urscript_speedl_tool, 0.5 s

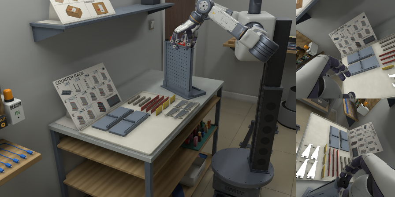R 270 422 1814, 1 100 0, -83 1 -56, 17, tips 14 30 124, 24 63 126, 7 62 125, -10 41 57, -21 41 52. L 163 334 1397, 0 100 0, 97 0 -25, 33, tips 15 -23 125, 24 -70 125, 6 -71 125, -10 -40 66, -21 -39 59. Base. Camera 791, -1 40 92, 100 2 0

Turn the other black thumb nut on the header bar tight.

speedl(in_tool([0.002, 0.000, 0.001, -0.02, 0.01, 1.46]), a=5) # right
rq_move(248) # right
set_thumb([0.000, 0.000, 0.000]) # right
set_index([0.000, 0.000, 0.000]) # right
set_middle([0.000, 0.000, 0.000]) # right
set_ring([-0.002, 0.003, -0.004]) # right
set_little([-0.001, 0.002, -0.001]) # right
speedl(in_tool([0.000, 0.000, 0.000, 0.00, 0.00, 0.00]), a=5) # left
rq_move(167) # left
set_thumb([0.000, 0.000, 0.000]) # left
set_index([0.000, 0.000, 0.000]) # left
set_middle([0.000, 0.000, 0.000]) # left
set_ring([0.000, 0.000, 0.000]) # left
set_little([0.000, 0.000, 0.000]) # left
set_base([0.000, 0.000, 0.000])
